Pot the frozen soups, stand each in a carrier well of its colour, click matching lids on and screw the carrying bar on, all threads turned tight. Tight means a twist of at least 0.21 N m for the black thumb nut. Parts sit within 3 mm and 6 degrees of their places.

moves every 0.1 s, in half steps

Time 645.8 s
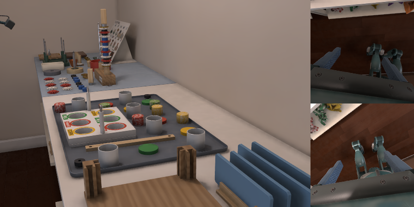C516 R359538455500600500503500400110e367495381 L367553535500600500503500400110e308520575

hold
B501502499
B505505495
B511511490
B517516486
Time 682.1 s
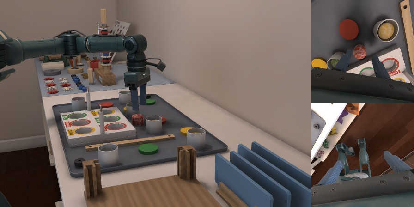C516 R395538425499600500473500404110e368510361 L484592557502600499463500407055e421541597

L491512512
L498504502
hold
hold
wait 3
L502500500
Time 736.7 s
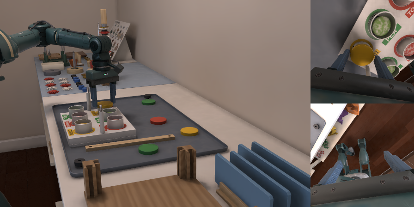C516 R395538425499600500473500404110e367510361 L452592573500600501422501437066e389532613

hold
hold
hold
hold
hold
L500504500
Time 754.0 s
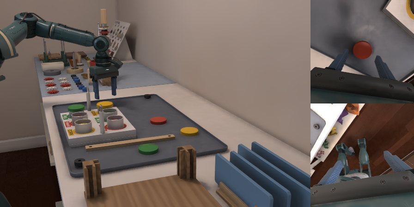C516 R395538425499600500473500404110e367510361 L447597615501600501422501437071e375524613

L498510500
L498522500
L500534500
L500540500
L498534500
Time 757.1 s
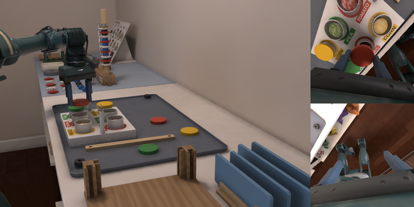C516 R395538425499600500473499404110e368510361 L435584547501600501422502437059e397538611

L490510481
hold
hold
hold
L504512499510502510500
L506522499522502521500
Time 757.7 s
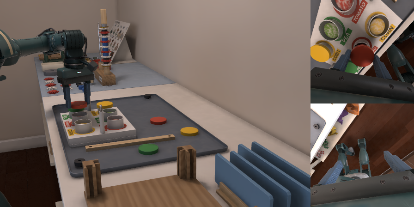C516 R395538425499600500473500404110e367510361 L434586545498600504422501437059e402542609

L505524497528500524500
L503518496527500520500e564538458
L501516496516500511500
L500514498
L500508502
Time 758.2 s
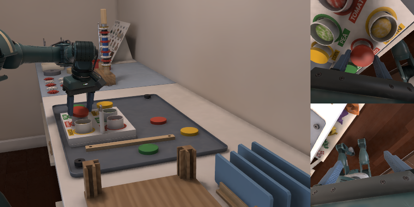C516 R395538425499600500473500404110e367510361 L435591545484596521422500437059e415551600

L497504504
L494502507
L492500509498500498500
L494502507491500492500
L499506504484500487500
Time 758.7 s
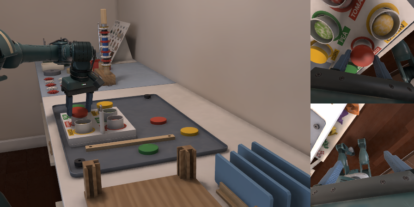C516 R395538425499600500473500404110e367510361 L434592546487597518422501437059e411549603

L500506502480500486500
L500504500482500486500
L500504500484500487500
L502506500486500489500
L502506498491500494500
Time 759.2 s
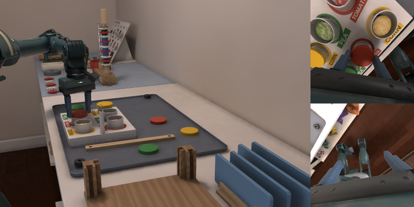C516 R395538425499600500473500404110e368510361 L434593546499600502422501437059e398540610

L503506496
hold
L500504498
hold
hold
L500504500500500500510
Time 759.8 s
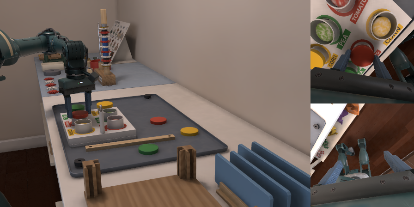C516 R395538425499600500473500404110e368510361 L434594546500600501422501437059e398540610

L500504500500500500507
hold
hold
L500490498
L502476498
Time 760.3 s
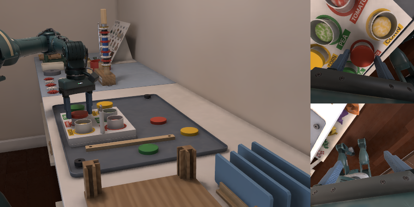C516 R395538425499600500473500404110e367510361 L434594546500600501422501437066e398540610

L502474500500500500476
L500486500
hold
L500500500
hold
hold
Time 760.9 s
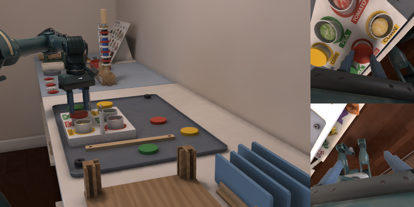C516 R395538425499600500473500404110e367510361 L435590546500600501422501437042e398540610

L500504500
L500514500
L500522500
L500528500
L500530500
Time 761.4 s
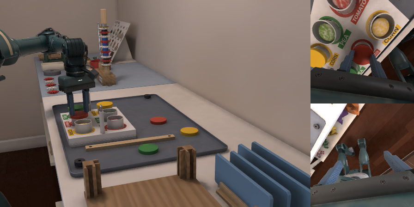C516 R395538425499600500473500404110e368510361 L435592546501600501422502437042e398540610

L500532500
hold
hold
L500516500
L500504500
L500494500
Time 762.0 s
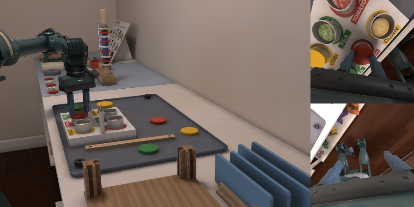C516 R395538425499600500473500404110e367510361 L435592546500600501422501437042e398540610

L500484500
L500468500
L503454496498500500529
L515434487
L532422476
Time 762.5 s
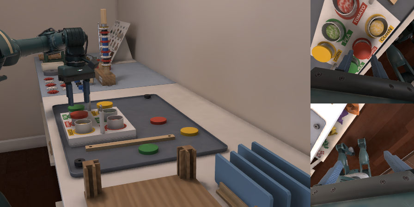C516 R395538425499600500473499404110e367510361 L436581545501600500422501437051e401541609

L554438458e598538443
L574464440e607526428
L589488427502500502500e599500425
L596504424502500500500e585480424
L600514423e573466425
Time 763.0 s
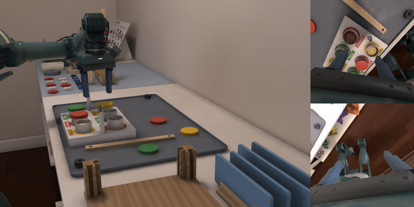C516 R395538425499600500473499404110e368510361 L457572529499600501422500437071e427544591

L598516422e563466425
L600514421e560474417
L597520424e553490411
L593536427e545500411
L583556436
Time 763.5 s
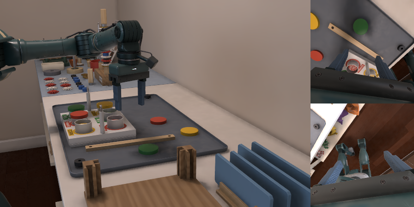C516 R395538425499600500473499404110e368510361 L483578508499600501422500437071e443539567

L561578451
L539592471
L519578488
L507554497
L502526498
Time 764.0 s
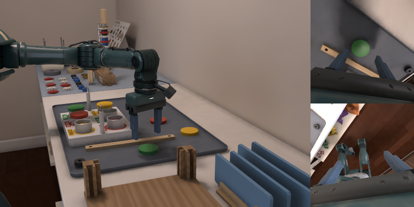C516 R395538425499600500473499404110e368510361 L493596501500600501422500437071e446547557

L500510500
hold
hold
L504508503
L505520505
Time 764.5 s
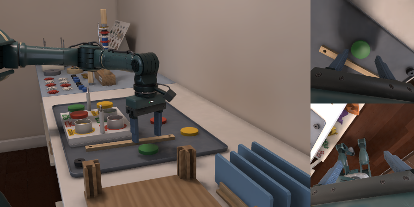C516 R395538425499600500473500404110e367510361 L493598501500600501422500437071e445548558

L505534503
L504540503
L500534500500500498500
L500524500
L500512500
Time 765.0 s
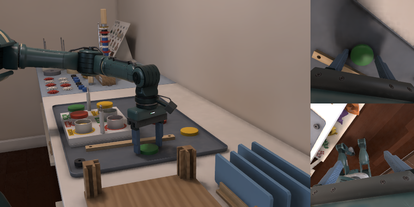C516 R395538425499600500473500404110e367510361 L494607502501600501422501437071e445551558

hold
hold
L500500500500500500480
hold
hold
hold
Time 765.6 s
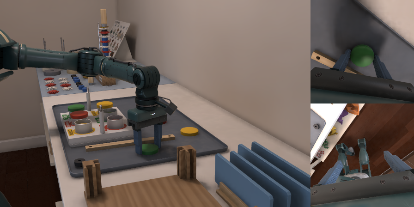C516 R395538425499600500473500404110e367510361 L494607502501600501422501437060e445552557

hold
hold
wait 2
L498482502
L494460509
L483442531e492468539
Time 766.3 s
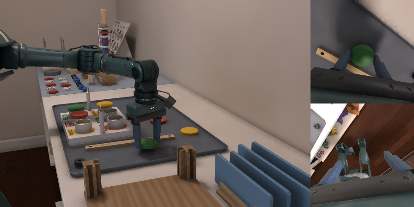C516 R395538425499600500473500404110e367510361 L493601503501600501422501437059e445550559

L468434555
L453442578
L444458593
L438470602
L436474603
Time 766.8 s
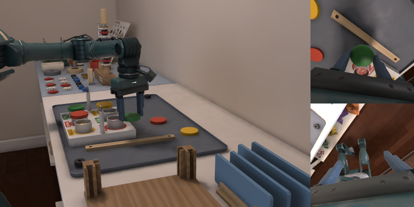C516 R395538425499600500473500404110e367510361 L478589526501600501422501437059e435544582

L435478605
L438478602
L441482598
L447488589
L460500563
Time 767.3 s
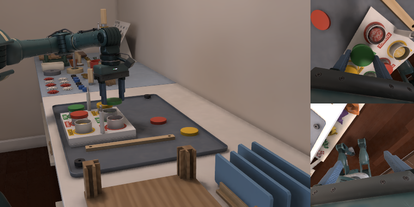C516 R395538425499600500473500404110e367510361 L462584552501600501422501437059e413541603

L476508538
L490506516
L497502505
hold
hold
L499510496512500509500
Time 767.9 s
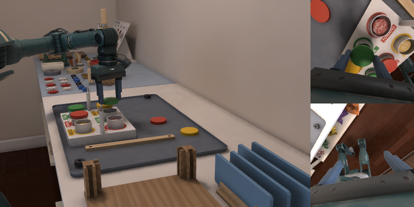C516 R395538425499600500473500404110e367510361 L460585555499600502422501437059e407540606

L498522489523500517500
L500524490526500522500
L501520494524500521500
L500516498516500511500
L500514500e510500492
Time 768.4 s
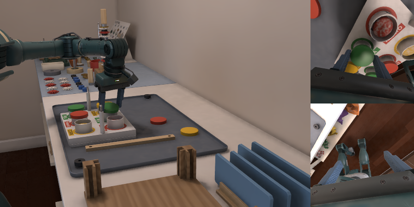C516 R395538425499600500473499404110e367510361 L460591553484596521422501437059e420544598

L500510502e500496500
L497504504e498496502
L495500505
L492500509498500500500
L494502507491500494500
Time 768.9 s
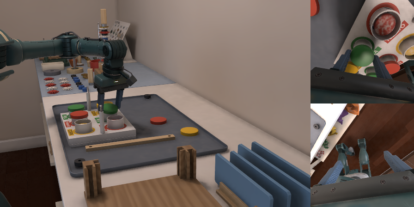C516 R395538425499600500473500404110e367510361 L459592555485597519422501437059e418543599

L499506504482500486500
L500506502481500484500
L500506502482500486500
L500506500484500489500
L500506500486500489500
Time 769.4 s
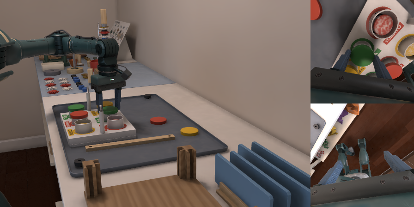C516 R395538425499600500473500404110e367510361 L459594555498600503422501437059e408541605

L502506498
L502506498
L502506498
hold
hold
L502506498498500500510
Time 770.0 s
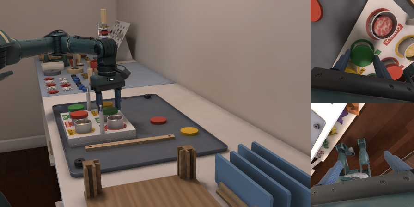C516 R395538425499600500473500404110e367510361 L459594554500600501422501437059e407541606

L502506498500500500507
L500506500
hold
L500490500
L500474500
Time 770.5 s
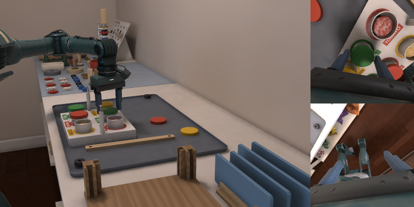C516 R395538425499600500473500404110e367510361 L459593554500600501422501437066e407541606

L500472498498500500476
L500486500
hold
hold
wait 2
L500504500
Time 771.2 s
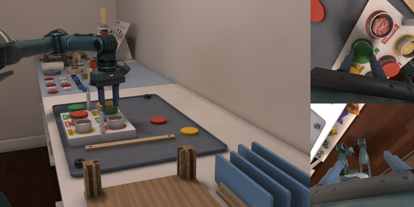C516 R395538425499600500473500404110e367510361 L459590554500600500422500437042e406541607

L500514500
L500522500
L500528500
L500534500
hold
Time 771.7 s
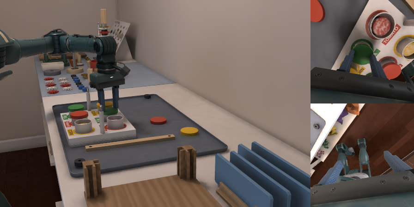C516 R394538425500600500473500404110e367510361 L459592554501600500422501437042e406541607

hold
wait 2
L500518500
L500504500
L500494500
L502486500
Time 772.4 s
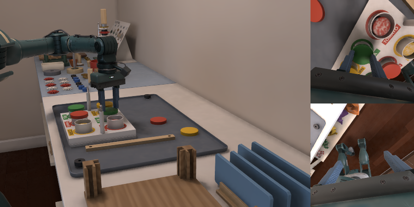C516 R395538425499600500473499404110e367510361 L459592554500600501422500437042e407541606

L514476503
L531474507500500500529
L567484514
L600496521
L615508526e564502456
